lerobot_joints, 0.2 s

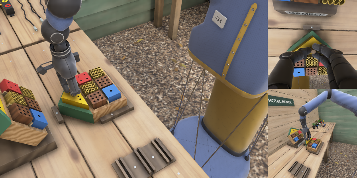R joints 127 29 -129 111 -67 24 -101, 711 -184 113, -5 -8 -100, -6 -99 9, 2, tips 0 -15 176, 15 9 177, -15 10 178. Torso joints 599. Camera 899 483 797, -39 -57 -72, -83 56 1
{"j1.pos": 126.9, "j2.pos": 28.8, "j3.pos": -128.6, "j4.pos": 111.0, "j5.pos": -67.1, "j6.pos": 24.4, "j7.pos": -101.4, "grip.pos": 1, "thumb_x.pos": 0.0, "thumb_y.pos": -14.7, "thumb_z.pos": 176.0, "index_x.pos": 15.2, "index_y.pos": 8.6, "index_z.pos": 177.0, "middle_x.pos": -15.2, "middle_y.pos": 10.1, "middle_z.pos": 177.7, "t1.pos": 599.0}

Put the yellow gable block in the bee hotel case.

{"j1.pos": 126.4, "j2.pos": 28.8, "j3.pos": -128.6, "j4.pos": 111.1, "j5.pos": -66.9, "j6.pos": 23.9, "j7.pos": -101.2, "grip.pos": 0, "thumb_x.pos": 0.0, "thumb_y.pos": -8.9, "thumb_z.pos": 173.5, "index_x.pos": 15.2, "index_y.pos": 5.2, "index_z.pos": 175.8, "middle_x.pos": -15.2, "middle_y.pos": 4.6, "middle_z.pos": 175.6, "t1.pos": 599.1}
